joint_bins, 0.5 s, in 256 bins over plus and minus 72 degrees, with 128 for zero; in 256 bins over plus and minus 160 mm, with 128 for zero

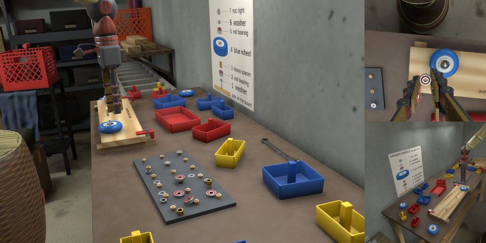R joints -3 -6 32 113 -1 42 4, 448 20 130, 0 -2 -100, 0 100 -2, 20. Torso joints 210. Base. Camera 274 -959 387, 35 88 -31, 92 -39 -7

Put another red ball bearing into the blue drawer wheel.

118 129 132 130 128 121 137 26 128 128 128 128
